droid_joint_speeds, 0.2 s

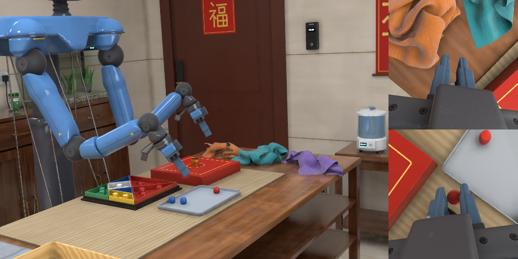R joints -16 20 94 14 -86 -26, 609 -4 906, 38 37 -85, 70 -71 1, 22. L joints 36 2 130 0 -106 -2, 413 454 952, 35 26 -90, 55 -83 -2, 13. Torso joints 663. Base. Camera 1698 -1468 1386, -57 80 -18, 82 57 -6

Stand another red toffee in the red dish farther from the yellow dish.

[0.03, -0.47, 0.70, 0.29, -0.40, -0.46, 1.00, 0.00, 0.00, 0.00, 0.00, 0.00, 0.00, 0.86, 0.000, 0.000, 0.000, 0.00]
